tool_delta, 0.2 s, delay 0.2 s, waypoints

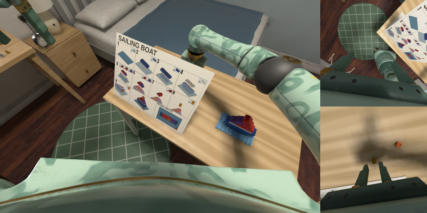R 148 502 458, 0 100 -1, 85 -1 -53, 30. L -336 182 292, 0 100 0, 100 0 -5, 110. Base. Camera 561, -2 88 47, 100 2 0

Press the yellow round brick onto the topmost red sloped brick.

R501501514500501500500 L500500500500500500500 B500500500
